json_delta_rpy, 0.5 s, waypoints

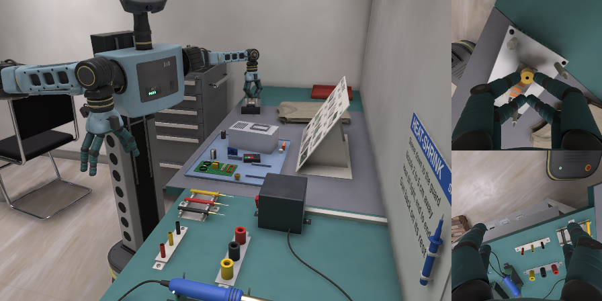R 378 -424 220, 0 0 -100, 0 100 0, 112, tips 19 -66 131, 19 66 131, -19 66 131, -19 -66 131. L 75 719 70, 11 -7 -99, 52 85 0, 15, tips 19 16 131, 19 -15 131, -19 -8 128, -19 7 129. Base. Camera 1098 -873 602, -55 72 -42, 80 60 -2

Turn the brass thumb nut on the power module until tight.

{"right": {"position": {"x": 0.2, "y": 0.0, "z": -0.1}, "rotation": {"roll": 0.0, "pitch": 0.1, "yaw": 0.0}}, "left": {"position": {"x": -5.2, "y": -6.0, "z": -0.5}, "rotation": {"roll": 0.0, "pitch": 0.1, "yaw": -25.2}, "grip": 0.00, "thumb": {"thumb_x": 0.0, "thumb_y": -4.0, "thumb_z": -1.0}, "index": {"index_x": 0.0, "index_y": 7.0, "index_z": -3.0}, "middle": {"middle_x": 0.0, "middle_y": -1.0, "middle_z": 0.0}, "ring": {"ring_x": 0.0, "ring_y": 1.1, "ring_z": 0.1}}}
